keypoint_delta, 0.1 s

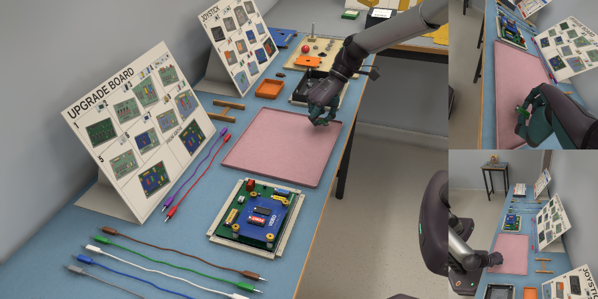R 268 672 1080, 0 100 -1, -87 0 -50, 4, tips 18 32 107, 18 59 108, 7 44 63, -10 42 57, -22 42 51. Base. Camera 693, -2 57 82, 100 3 0

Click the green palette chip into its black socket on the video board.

R487479475498499495503499505t500504498i501494497m500500500r500502499l501499501 B500500500
